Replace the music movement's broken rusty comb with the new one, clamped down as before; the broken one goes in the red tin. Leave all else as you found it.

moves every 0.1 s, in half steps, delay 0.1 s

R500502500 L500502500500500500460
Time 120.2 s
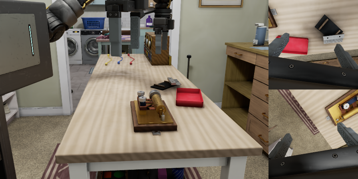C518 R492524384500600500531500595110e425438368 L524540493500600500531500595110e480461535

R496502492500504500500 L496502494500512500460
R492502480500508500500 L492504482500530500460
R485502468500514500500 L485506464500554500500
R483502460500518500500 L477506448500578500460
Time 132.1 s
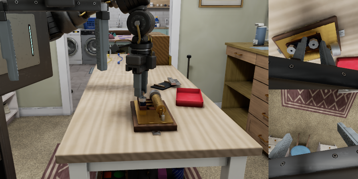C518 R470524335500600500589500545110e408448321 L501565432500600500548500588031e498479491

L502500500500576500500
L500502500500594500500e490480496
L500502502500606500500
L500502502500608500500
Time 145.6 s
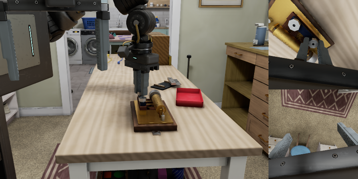C518 R470524335500600500589500545110e408448322 L502564432500600500431500572022e490465486

L500502500500392500500
L500502500500392500500
L500502500500394500500
L500502500500394500500e506508506
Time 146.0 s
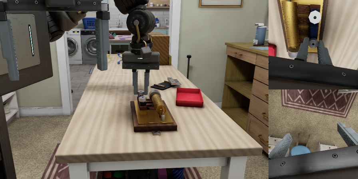C518 R470524335500600500589500545110e408448322 L502564432500600500400500502022e492469488

L500502500500392500500
L500502500500394500500
L500502500500392500500
L500500500500392500500
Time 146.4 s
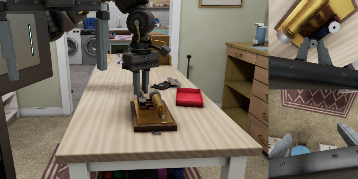C518 R470524335500600500589500545110e408448321 L502564432500600500428500431022e494472489

L500500500500392500500e504508502
L500500500500392500500
L500500500500392500500
L500500502500392500500e502504502
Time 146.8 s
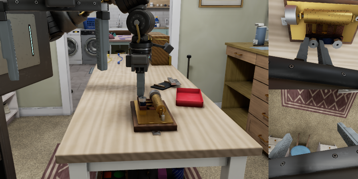C518 R470524335500600500589500545110e408448322 L502564432500600500498500400022e496475490

L500500502500392500500e494488498
L500500502500394500500
L500500502500394500500e500500500
L500500502500392500500e494490498
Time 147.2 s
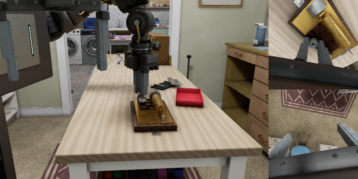C518 R470524335500600500589500545110e408448322 L502564432500600500569500428022e497476491

L500500502500392500500e494488498
L500500502500394502500
L500500502500394502500e498496502
L500498502500392500500e494488498
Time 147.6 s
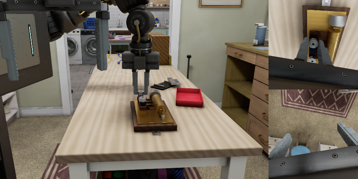C518 R470524335500600500589500545110e408448322 L502564432500600500600500497022e497476490

L500498502500392500500
L500498502500392500500e502504504
L500498502500402500500
L500498502500422500500
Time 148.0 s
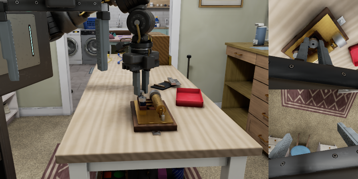C518 R470524335500600500589500545110e408448322 L502564432500600500573500569022e497477490

L500498502500450500500
L500498500500478500500
L500498500500494500500
hold
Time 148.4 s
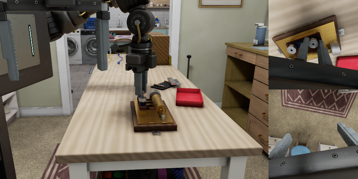C518 R470524335500600500589500545110e408448322 L502564432500600500549500587022e498479491

L500502500
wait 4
L500502500500500500510
L500502500500500500509
hold
hold
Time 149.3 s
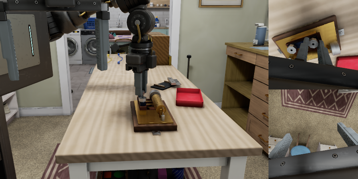C518 R470524335500600500589500545110e408448322 L502564432500600500548500588024e498479491

L500502502500512500500e492482500
L500500502500536500500e486468498
L500498502500564500500
L500500500500588500500
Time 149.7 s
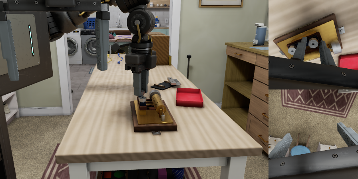C518 R470524335500600500589500545110e408448322 L502564432500600500554500584031e496476490

L500504500500602500500
L500504502500608500500
L500502502500606500500
L500502500500606500500
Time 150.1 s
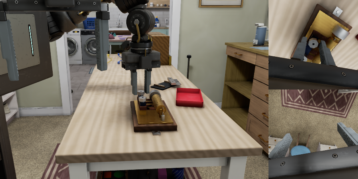C518 R470524335500600500589500545110e408448322 L502564432500600500597500524031e495473490

L500502500500606500500e488478496
L500502500500608500500
L502502502500606500500
L502502502500606500500e488480496
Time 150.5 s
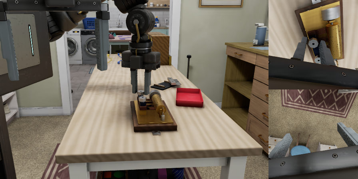C518 R470524335500600500589500545110e408448322 L501564432500600500586500449031e493470489

L500502500500606500500
L500502500500606500500
L500502500500606500500e486480494
L500502502500606500500
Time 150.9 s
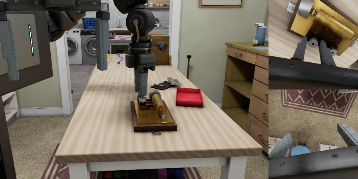C518 R470524335500600500589500545110e408448322 L502564432500600500525500403031e491467487

L500502502500608500500
L500502500500606500500
L502504500500608500500
L500504500500608500500e502502504
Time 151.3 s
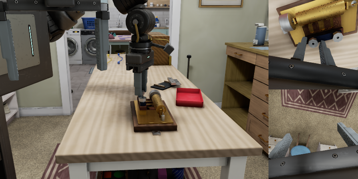C518 R470524335500600500589500545110e408448322 L502564432500600500450500414031e489464486

L500502502500608500500
L502502502500608500500
L502502502500606500500e498498502
L500504500500606502500
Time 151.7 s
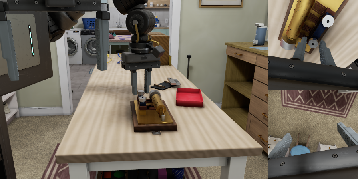C518 R470524335500600500589500545110e408448322 L502564432501600500403501475031e489464486

L500504500500606502500e502500504
L500502500500606500500
L500502500500606500500e496494500
L500502500500608500500e502502504
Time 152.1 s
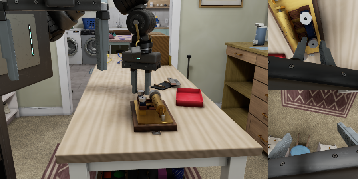C518 R470524335500600500589500545110e408448322 L502564432500600500413500550031e489464486

L500504500500608500500
L500504502500608500500
L500502502500600500500
L500502500500584500500
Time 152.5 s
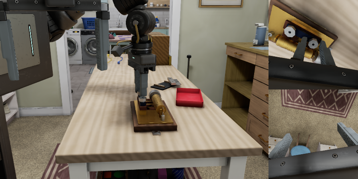C518 R470524335500600500589500545110e408448322 L502564432500600500474500597031e489464486

L500502500500558500500
L502502502500528500500
hold
hold
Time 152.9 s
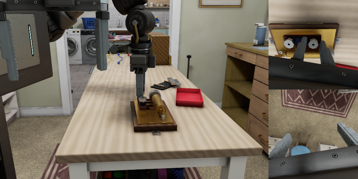C518 R470524335500600500589500545110e408448322 L501564432500600500518500598031e488462485

L500502500
L500502500500500500484
hold
hold
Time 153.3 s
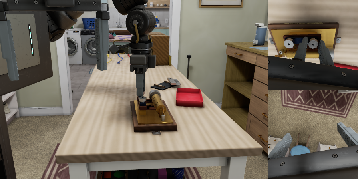C518 R470524335500600500589500545110e408448322 L502564432500600500518500598023e488462485

hold
L500502500500488500500
L500502500500462500492
L500502500500436500500
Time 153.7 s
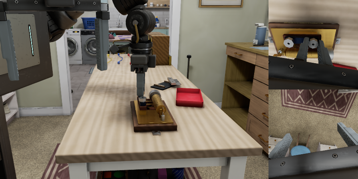C518 R470524335500600500589500545110e408448322 L502564432500600500512500599022e488462485

L500502500500412500500
L500502500500400500500
L500502500500392500500e508510510
L500502500500392500500
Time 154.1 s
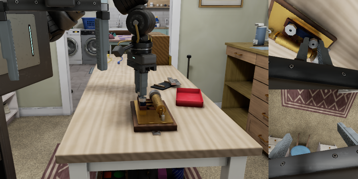C518 R470524335500600500589500545110e408448322 L502564432500600500449500586022e490465486

L500502500500394500500
L500502500500392500500
L500502500500392500500e506510508
L500500500500392500500
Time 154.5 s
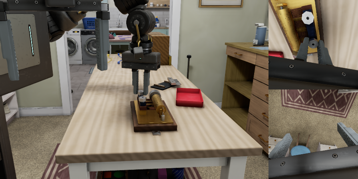C518 R470524335500600500589500545110e408448322 L502564432500600500403500524022e492469488

L500500500500394500500
L500500500500392500500
L500500500500394500500e506508506
L500500500500392500500
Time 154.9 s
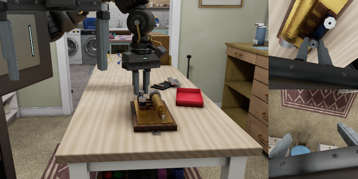C518 R470524335500600500589500545110e408448322 L502564432500600500414500449022e494472489

L500500500500392500500
L500500500500392500500
L500500500500392500500e504508504
L500500500500392500500e500500502
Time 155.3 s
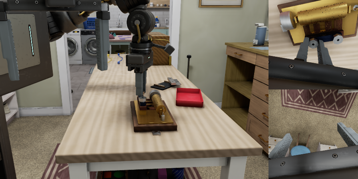C518 R470524335500600500589500545110e408448322 L502564432500600500476500403022e496476490

L500500500500394500500e494488500
L500500500500392500500
L500500500500392500500e500500502
L500498500500392500500e494488498
